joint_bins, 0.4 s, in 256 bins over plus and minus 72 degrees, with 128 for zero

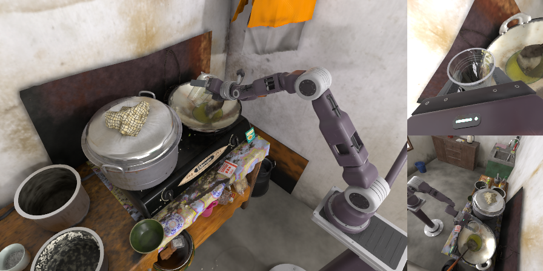R joints 5 44 11 86 18 -17 25, 791 -29 365, 91 1 -41, -30 -68 -67, 77. Camera 186 570 1021, 46 -48 -75, -71 -71 1

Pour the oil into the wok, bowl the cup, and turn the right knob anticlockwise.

100 114 106 163 121 109 102 174
